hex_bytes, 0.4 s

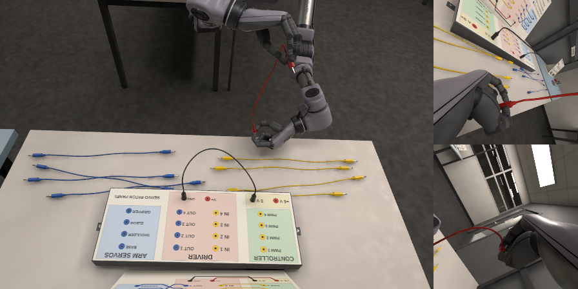R 182 410 574, 52 69 -51, 84 -52 16, 4, tips 15 36 124, 21 56 126, 5 53 125, -11 49 121, -29 50 109. L 153 762 643, -91 15 38, 27 -48 84, 0, tips 15 -35 109, 22 -55 109, 5 -45 63, -12 -43 55, -28 -40 51. Base. Camera 839, 3 79 61, 100 -4 0

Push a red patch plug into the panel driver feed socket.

7FC80B7FD7EC7ED807FFF7FC7A483580D82B81180081C80D8008008008008008007F97FC80B7F780C7FBF857E9872825807787845800800800800800800800800800800800800
